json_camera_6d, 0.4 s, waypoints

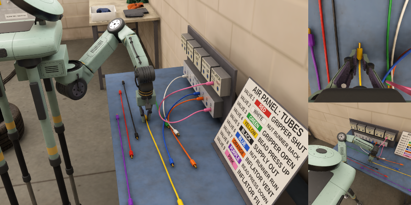R -38 68 1480, -1 76 65, 99 -10 13, 14. Base. Camera 800, -4 -87 -49
{"arm": {"position": [-0.038, 0.068, 1.480], "rotation": [-0.167, -0.644, 0.747, 0.986, -0.102, 0.133], "gripper": 0.014}, "base": [0.000, 0.000, 0.000]}

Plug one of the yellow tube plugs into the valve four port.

{"arm": {"position": [-0.028, -0.005, 1.463], "rotation": [-0.066, -0.652, 0.755, 0.998, -0.060, 0.035], "gripper": 0.000}, "base": [0.000, 0.000, 0.000]}
